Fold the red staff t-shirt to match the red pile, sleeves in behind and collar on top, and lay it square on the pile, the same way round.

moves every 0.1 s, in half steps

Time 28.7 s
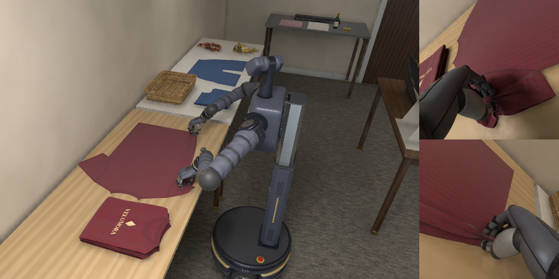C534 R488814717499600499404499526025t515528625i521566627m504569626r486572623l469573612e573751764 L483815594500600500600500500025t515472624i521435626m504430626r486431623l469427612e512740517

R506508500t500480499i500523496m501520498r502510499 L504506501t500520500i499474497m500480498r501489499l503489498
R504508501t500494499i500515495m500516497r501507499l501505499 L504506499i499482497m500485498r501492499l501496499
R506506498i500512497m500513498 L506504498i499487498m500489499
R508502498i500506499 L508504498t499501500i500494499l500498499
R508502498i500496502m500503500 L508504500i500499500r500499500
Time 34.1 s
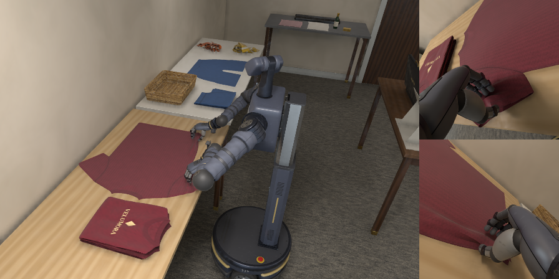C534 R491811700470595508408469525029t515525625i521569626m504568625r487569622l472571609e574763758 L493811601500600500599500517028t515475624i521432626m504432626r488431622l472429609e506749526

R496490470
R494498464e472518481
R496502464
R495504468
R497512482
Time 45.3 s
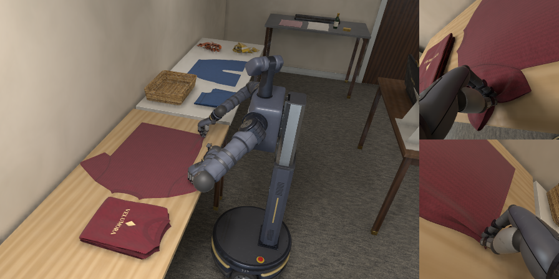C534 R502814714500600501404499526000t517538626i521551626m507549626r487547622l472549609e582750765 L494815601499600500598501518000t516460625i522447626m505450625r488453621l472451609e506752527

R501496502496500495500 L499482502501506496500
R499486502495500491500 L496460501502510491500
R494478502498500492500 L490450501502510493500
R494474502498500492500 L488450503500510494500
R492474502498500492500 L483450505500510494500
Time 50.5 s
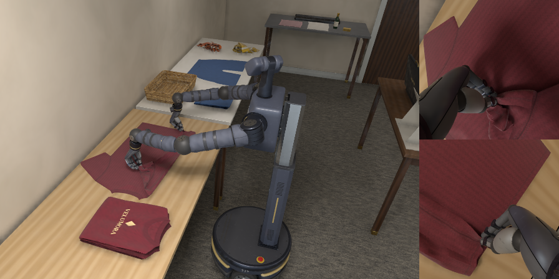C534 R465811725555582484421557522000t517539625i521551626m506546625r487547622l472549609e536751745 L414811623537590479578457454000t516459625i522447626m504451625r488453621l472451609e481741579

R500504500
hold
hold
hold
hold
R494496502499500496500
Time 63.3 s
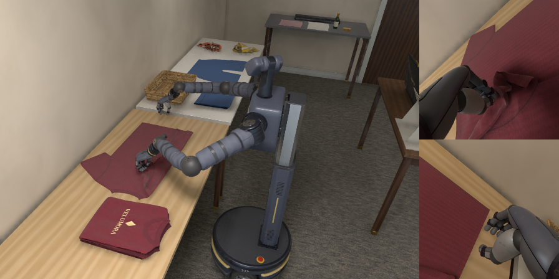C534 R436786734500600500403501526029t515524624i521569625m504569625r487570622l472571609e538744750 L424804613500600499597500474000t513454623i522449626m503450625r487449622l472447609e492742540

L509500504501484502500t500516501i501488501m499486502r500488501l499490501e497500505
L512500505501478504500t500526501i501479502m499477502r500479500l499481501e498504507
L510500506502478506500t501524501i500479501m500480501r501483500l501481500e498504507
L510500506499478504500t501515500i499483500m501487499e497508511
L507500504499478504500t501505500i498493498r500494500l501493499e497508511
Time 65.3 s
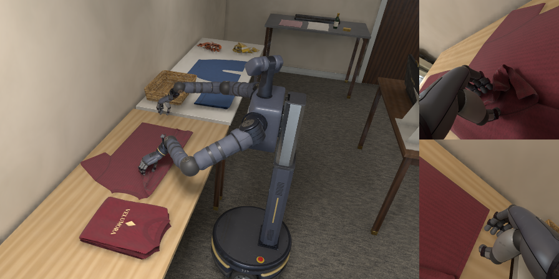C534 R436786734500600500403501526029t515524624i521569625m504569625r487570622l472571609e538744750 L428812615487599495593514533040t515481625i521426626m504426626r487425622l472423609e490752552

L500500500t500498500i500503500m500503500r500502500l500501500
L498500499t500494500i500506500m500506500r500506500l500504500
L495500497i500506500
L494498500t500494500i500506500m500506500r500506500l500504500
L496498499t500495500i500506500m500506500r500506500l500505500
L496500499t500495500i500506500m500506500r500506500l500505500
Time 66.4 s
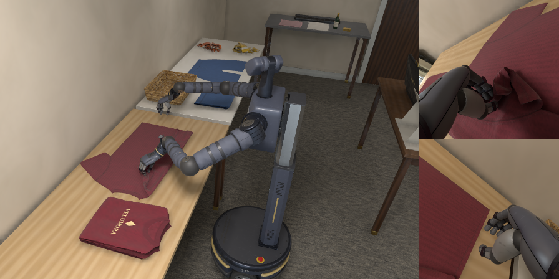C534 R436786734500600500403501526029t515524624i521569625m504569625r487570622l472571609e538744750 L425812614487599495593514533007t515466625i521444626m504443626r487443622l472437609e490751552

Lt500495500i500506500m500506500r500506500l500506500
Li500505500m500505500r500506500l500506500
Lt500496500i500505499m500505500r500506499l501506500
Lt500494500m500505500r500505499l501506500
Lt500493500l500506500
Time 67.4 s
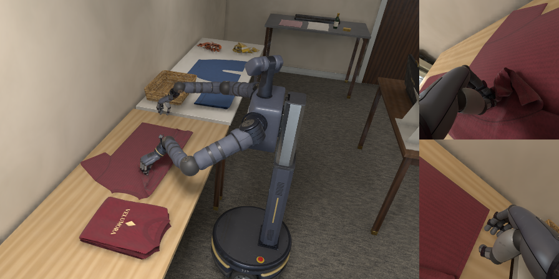C534 R436786734500600500403501526029t515524624i521569625m504569625r487570622l472571609e538744750 L425812614487599495593514533000t514461625i520451625m504452626r487453621l472451610e490751552

L496494501501500498500t506462480
L491482498502502493500
L484472496503504489500e492474494
L478472496505506486500
L474474495504508484500
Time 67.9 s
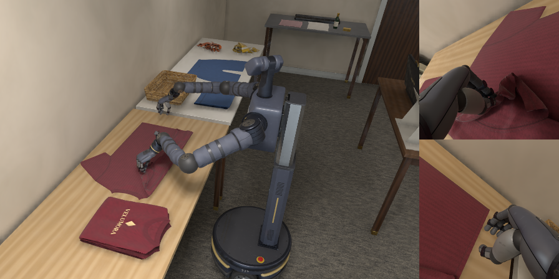C534 R436786734500600500403500526029t515524624i521569625m504569625r487570622l472571609e538744750 L421806613496600499595504530000t514459625i521450625m503453625r487453621l472451610e488747552

L472478497504508482500
L470480498506508484500
L470486498506508484500
L470490498505506486500
L475494499503506489500
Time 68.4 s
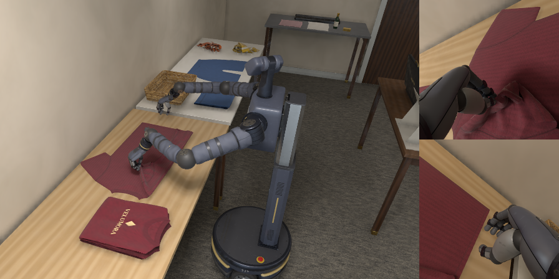C534 R436786734500600500403500526029t515524624i521569625m504569625r487570622l472571609e538744750 L414802613511599503597488523000t514458624i521450625m503453625r487453621l472451610e486743555

L482496501502504491500
L490498501
hold
hold
hold
hold
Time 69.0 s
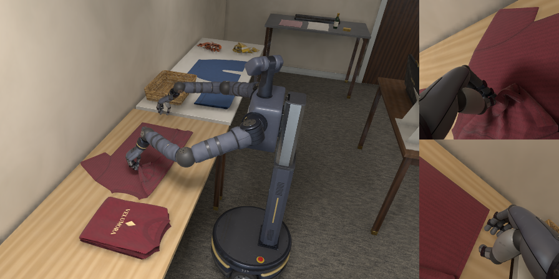C534 R436786734500600500403501526029t515524624i521569625m504569625r487570622l472571609e538744750 L412802613514599503597486522000t514458624i521450625m503453625r487453621l472451610e485743557

hold
hold
L499508498499504498500
L498514499500508494500
L494520502502508493500
L492524500502510493500
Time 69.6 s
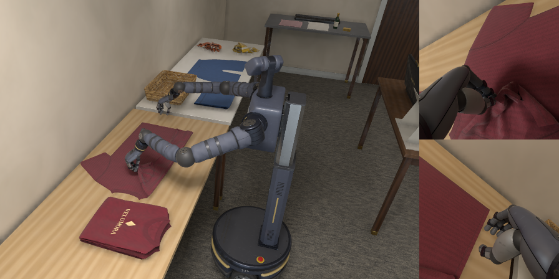C534 R436786734500600500403500526029t515524624i521569625m504569625r487570622l472571609e538744750 L411806613518598503597481517000t514458624i521450626m503453625r487453621l472451610e485743559

L494526500500512492500
L494524500502510491500
L494520500502508493500
L496516501500508494500
L498510501
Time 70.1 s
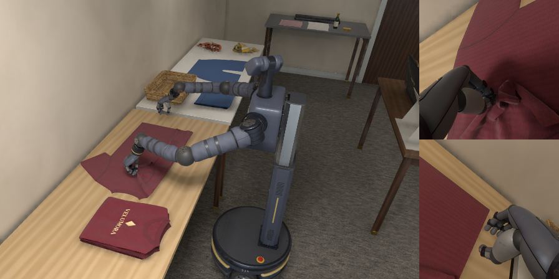C534 R436786734500600500403501526029t515524624i521569625m504569625r487570622l472571609e538744750 L410811613526597502596474508000t514458624i521450626m503453625r487453621l472451610e484745563

hold
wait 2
Lt506467483i498521490m502509495r500499501
L500498500t504481491i499507497m501500498r500493501l499495500
L500496500t502504498i500492500m501488500r499483502l499483501
L498496501t502517500i500482500m501482501r499480500l499481501
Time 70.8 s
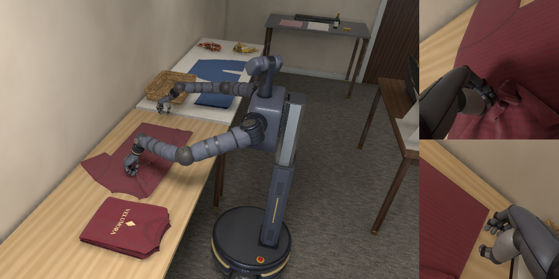C534 R436786734500600500403501526029t515524624i521569625m504569625r487570622l472571609e538744750 L410811613525597502596474508000t514458623i521446626m503446625r487442623l471441610e484745564

Lt502521501i500481500m501480501r501485500l501483499
L496498501i500485499m501487500r501492499
L488496501500504506500t500506500i500495499m501494499
L480496503499508513500m500499499
L480498503500508515500t500499500i500501500
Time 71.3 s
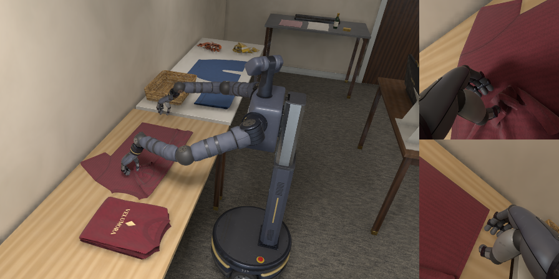C534 R436786734500600500403501526029t515524624i521569625m504569625r487570622l472571609e538744750 L406810613520598501598480504032t515477624i521430625m504430625r487430622l472428609e484745564

L482498503500506515500
L484494502500506516500
L486492504500508515500e501494487
L490488503499512513500
L490478503501514510500
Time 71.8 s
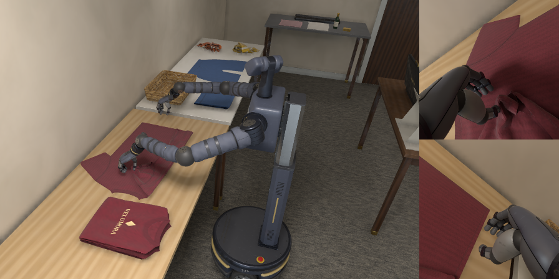C534 R436786734500600500403501526029t515524624i521569625m504569625r487570622l472571609e538744750 L402808614507600499600493496031t515476624i521430625m504430625r487430622l472428609e484745562

L493468504502514508500
L495460505502514506500
L497454505500514506500
L500452506500514506500
L501470504501508504500
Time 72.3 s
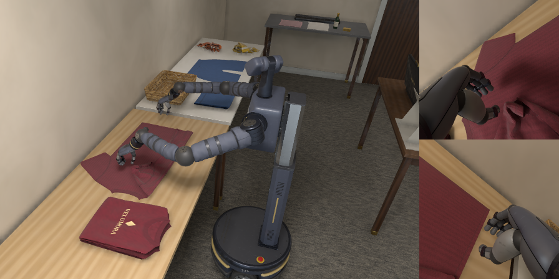C534 R436786734500600500403501526029t515524624i521569625m504569625r487570622l472571609e538744750 L401797615500600499598500483031t515476624i521430625m504430625r487430622l472428609e484741557

L500490500
hold
hold
L513500503501500504500t500492500i500507500m500508500r500509500l501509500
L529500507502500508500t500489500i500510500m500511500r500512500l501512500
L539504508501498510500t500489500i500510500m500511500r500506500
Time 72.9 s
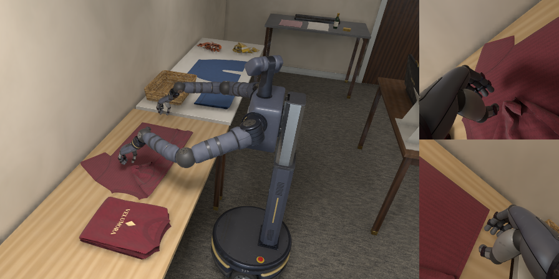C534 R436786734500600500403501526029t515524624i521569625m504569625r487570622l472571609e538744750 L403796616497600501598503482019t515470624i521436625m504437625r487437622l472435609e486741554

L542508509501496512500t500497499i500501500m501500500r500503500l500503500
L542512509503496512500t501486496i500506498m501503499r500502500l500501500e515508471
L540514510504498514500t499500500i500501500m500501500
L538516508502498514500t501490497i500506499m500505499l500501500
L533520506502496514500t502483493i499510497m500506498
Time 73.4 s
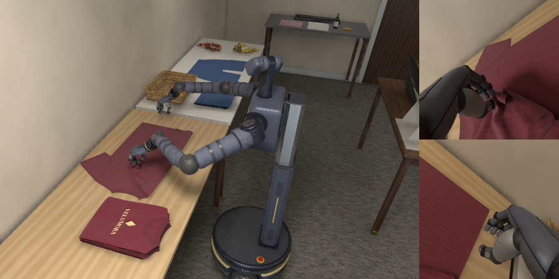C534 R436786734500600500403501526029t515524624i521569625m504569625r487570622l472571609e538744750 L414800619484599502598516486004t515461623i521442624m504442625r487442622l473440609e490745546

L527522507504498514500t500502500i500499500m500499500
L522526506503500512500t500497499i500502499m500501500
L518532504501500512500t499509504i500499502m500497502
L515534502501500510500t500503502i500499501m500500501
L511534501500500508500t501495499i500503499m500502500
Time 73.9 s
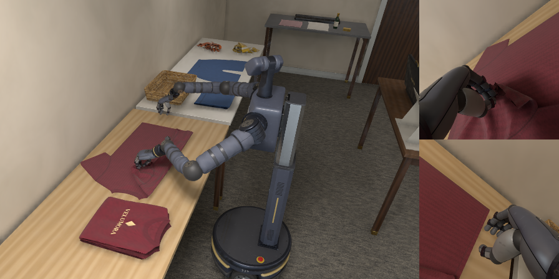C534 R436786734500600500403501526029t515524624i521569625m504569625r487570622l472571609e538744750 L419807620473596504595528487002t515460623i521443625m504443625r487442622l473440609e494752544

L506528500502500508500t500504501i500499500m500499500
L502516501m500499500
L500504500i500498501
hold
hold
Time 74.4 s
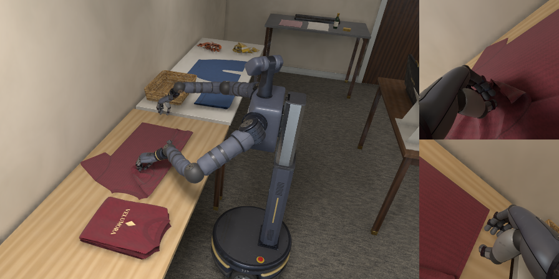C534 R436786734500600500403501526029t515524624i521569625m504569625r487570622l472571609e538744750 L420811620469595505594531487006t515464624i521442625m504443625r487442622l473440609e495755545

L488498503
L476498504500498500500e488492516
L469498508
L463496510
L461498509498500501500
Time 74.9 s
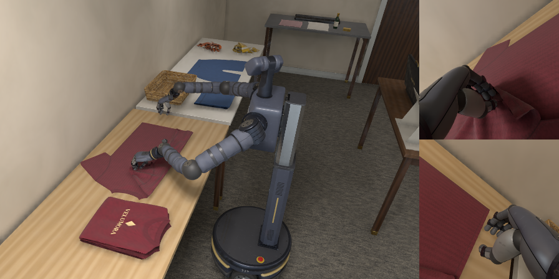C534 R436786734500600500403501526029t515524624i521569625m504569625r487570622l472571609e538744750 L412811622469595504594531488007t515464624i521442625m504443625r487442622l473440609e493754549

L457498510
L453498511
L449500512
L447504510
L447504510
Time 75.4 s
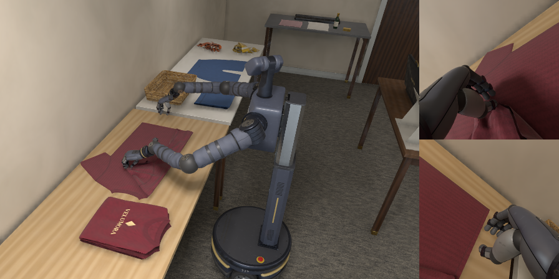C534 R436786734500600500403500526029t515524624i521569625m504569625r487570622l472571609e538744750 L398811625470595504594531488007t515464624i521442625m504443625r487442622l473440609e488753559

L453502509500500500500e483488544
L458494507499502498500
L462474506499504496500
R500498500 L470458504500506494500
L482452501500508492500
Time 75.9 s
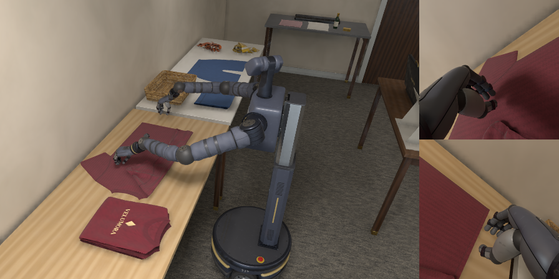C534 R436786734500600500403501526029t515524624i521569625m504569625r487570622l472571609e538744750 L388805627474596504595527484007t515464624i521442625m504443625r487442622l473440609e484748569

L491452498497510490500
L496456495497510490500
L500462494498508492500
L505466495498508492500
L505472495498508494500
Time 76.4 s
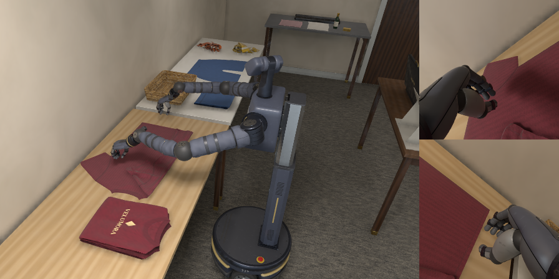C534 R436786734500600500403501526029t515524624i521569625m504569625r487570622l472571609e537744750 L388794625482598504595518475007t515464624i521442625m504443625r487442622l473440609e482741567

L503484497499504496500
L501494498
hold
hold
B503500500
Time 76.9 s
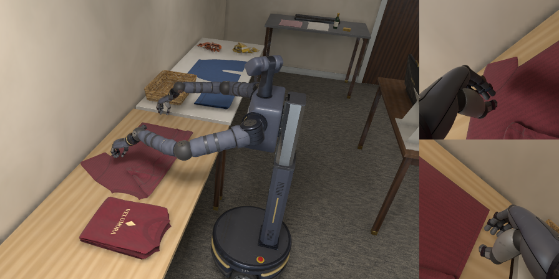C534 R436786734500600500403501526029t515524624i521569625m504569625r487570622l472571609e537744750 L388793625483599504595517474007t515464624i521442625m504443625r487442622l473440609e482739566

B513500500
B526500500
B539500500
B548500500
B554500500
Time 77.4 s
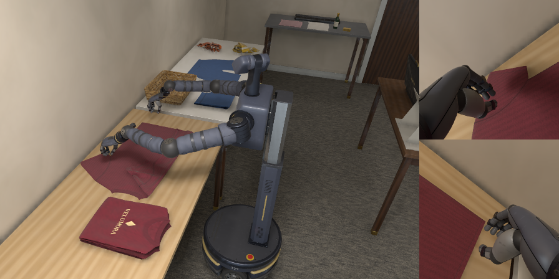C534 R417786739500600500403500526029t515524624i521569625m504569625r487570622l472571609e522744754 L370793630483599504595517474007t515464624i521442625m504443625r487442622l473440609e466739570

B556500500
B555500501
B550500501
B541500500
B530500500
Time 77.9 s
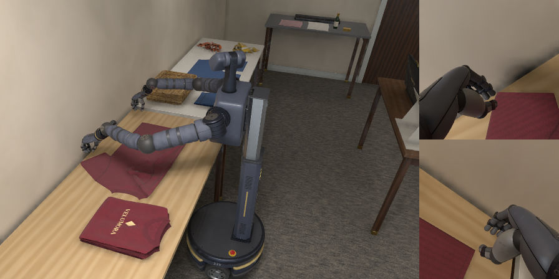C534 R390787745501600499403501526029t515524624i521569625m504569625r487570622l472571609e494744760 L343794636484599504595517474007t515464624i521442625m504443625r487442622l473440609e439739576

B517500500
hold
hold
hold
hold
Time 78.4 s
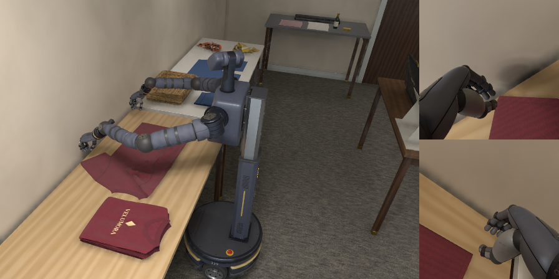C534 R389786745500600500403500526029t515524624i521569625m504569625r487570622l472571609e490744761 L342793636483598504595517474007t515464624i521442625m504443625r487442622l473440609e434739577

hold
hold
hold
hold
R510510497 L500508500499500498500t500508500i500493500m500492500r500493500l500492500
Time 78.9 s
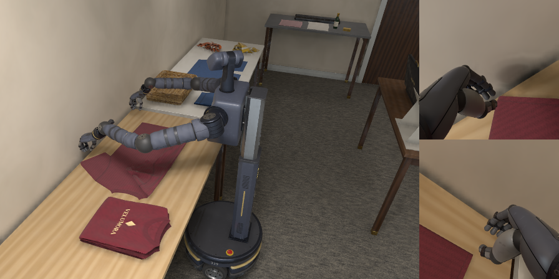C534 R389786745500600500403500526029t515524624i521569625m504569625r487570622l472571609e490744761 L341793636483599504595517474007t515464624i521442625m504443625r487442622l473440609e434739577

R516526498 L498520501499500496500t500511500i500489500m500488500r500489500l499489500
R520536499501500502500 L496528501498500494500t500510500r500491500l500491500
R524538498 L496530501498500492500r500495500l500495500
R526542495 L498532501497500490500
R522548496501500502500 L498534501497502490500
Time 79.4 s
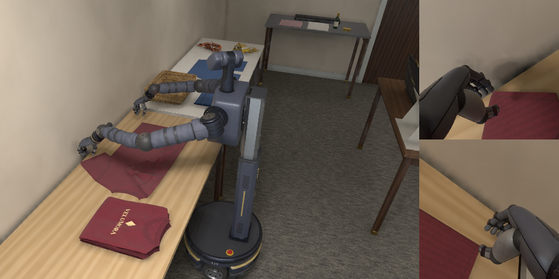C534 R395797744499600500403499526029t515524624i521569625m504569625r487570622l472571609e495749764 L341802636491600502596509474029t515475624i521432625m504431625r487431622l472429609e434742584

R518550497 L498536499498502492500
R516550498501502502500 L498536501498500494500
R512548499 L498534501499500496500
R510544499 L500530500499500496500
R506538500 L500526500
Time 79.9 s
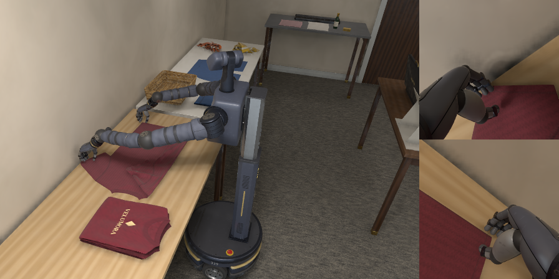C534 R398810744498600500404498527029t515524624i521569625m504569625r487570622l472571609e500755763 L340811636496600501596504473029t515475624i521432625m504431625r487431622l472429609e435745593

R504532499 L500522500
R502518499
L500504500
hold
hold
R500500500
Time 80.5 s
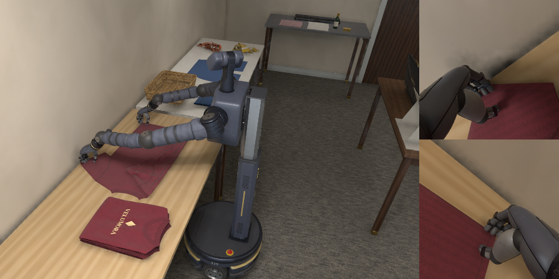C534 R399813744498600500404498527029t515524624i521569625m504569625r487570622l472571609e500756763 L340814636496600501596504473029t515475624i521432625m504431625r487431622l472429609e435746595

R500502500 L499502498
R500506500 L499504498
R500506500 L500506500
R500506500 L500506500
R500506500 L501506502
